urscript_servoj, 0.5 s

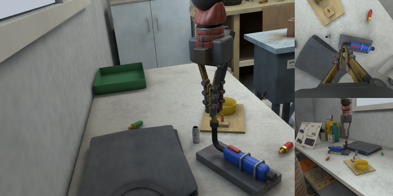R joints 6 36 14 83 0 47 -26, 691 -65 944, 0 0 -100, -35 94 0, 7. Torso joints 250. Camera 1091 444 1264, -37 -84 -40, -89 45 -12
servoj([0.0970, 0.6222, 0.2426, 1.4526, -0.0064, 0.8222, -0.4452])
rq_move(242)
set_torso([0.250])

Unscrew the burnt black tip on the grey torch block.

servoj([0.0914, 0.5993, 0.2611, 1.4641, -0.0049, 0.8115, -1.5942])
rq_move(255)
